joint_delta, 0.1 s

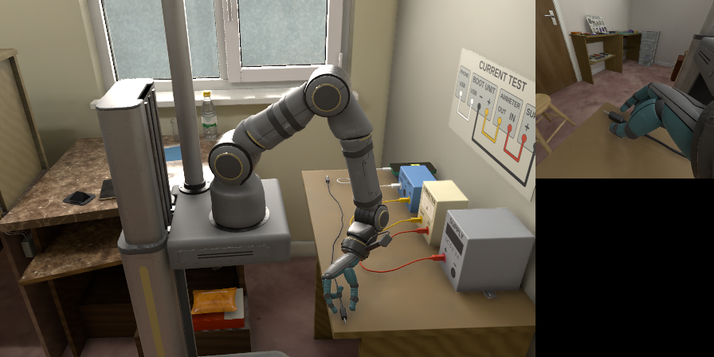R joints 17 44 2 121 124 -63 42, 271 -231 16, 6 -67 -74, -99 -10 2, 15, tips 13 20 104, 13 59 105, 5 37 61. Torso joints 573. Base. Camera 78 -905 693, 5 88 -47, 100 -7 -3

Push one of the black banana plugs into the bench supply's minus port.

R499507499497498503504496t500505499i500495499m500500501 B500500500
